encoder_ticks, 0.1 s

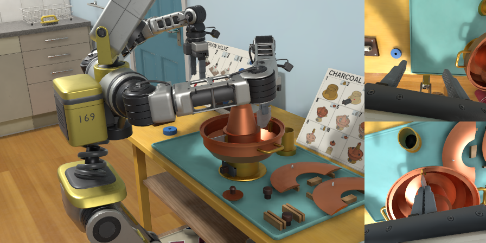R joints 96 26 -86 83 -85 97 52, 494 -104 195, 0 0 -100, 9 -100 0, 2. L joints 107 45 -83 107 -72 104 -121, 401 176 269, 0 0 -100, -10 -100 0, 79. Torso joints 379. Base. Camera -314 -1312 712, 37 86 -35, 91 -42 -6
3146,2343,1068,2993,1080,3156,2642,2,3268,2561,1098,3261,1224,3232,671,79,379,0,0,2048

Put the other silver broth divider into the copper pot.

3127,2349,1059,3005,1067,3137,2646,0,3268,2561,1098,3261,1224,3232,671,79,379,0,0,2048
